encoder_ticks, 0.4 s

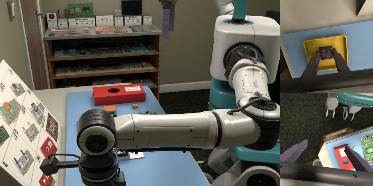R joints 145 38 -106 106 -44 98 -115, 339 -155 1126, 0 0 -100, 0 100 0, 128. L joints 102 95 -97 70 -92 94 4, 311 692 881, 0 0 -100, 46 -89 0, 43. Torso joints 297. Base. Camera 137 1061 1393, 24 -88 -41, -97 -26 0
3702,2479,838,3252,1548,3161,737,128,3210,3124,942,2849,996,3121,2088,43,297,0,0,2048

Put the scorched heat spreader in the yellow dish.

3702,2479,838,3252,1548,3161,736,128,3209,3124,942,2851,996,3120,2089,62,297,0,0,2048
